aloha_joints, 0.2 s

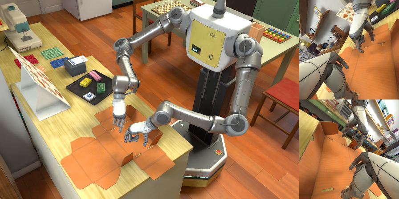R joints 46 40 -60 102 43 -51 13, 667 -82 36, 14 -4 -99, 59 80 5, 44, tips 12 9 135, 16 92 136, 7 47 80, -11 44 71. L joints 42 33 -48 100 39 -60 10, 695 82 67, 16 4 -99, -67 74 -8, 52, tips 11 -5 134, 16 -99 135, 7 -47 80, -11 -43 72. Torso joints 789. Camera 1231 710 1096, -52 -53 -67, -74 68 4
[0.738, 0.583, -0.831, 1.739, 0.683, -1.054, 0.179, 0.50, 0.011, -0.005, 0.134, 0.016, -0.099, 0.135, 0.007, -0.047, 0.080, -0.011, -0.043, 0.072, 0.801, 0.700, -1.048, 1.775, 0.753, -0.894, 0.234, 0.43, 0.012, 0.009, 0.135, 0.016, 0.092, 0.136, 0.007, 0.047, 0.080, -0.011, 0.044, 0.071, 0.789]

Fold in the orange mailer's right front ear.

[0.788, 0.610, -0.862, 1.709, 0.840, -1.020, 0.010, 0.51, 0.011, -0.003, 0.134, 0.016, -0.099, 0.135, 0.007, -0.047, 0.081, -0.011, -0.043, 0.072, 0.709, 0.731, -0.981, 1.842, 0.612, -0.931, 0.395, 0.45, 0.011, 0.007, 0.134, 0.016, 0.093, 0.134, 0.007, 0.047, 0.080, -0.011, 0.044, 0.072, 0.789]
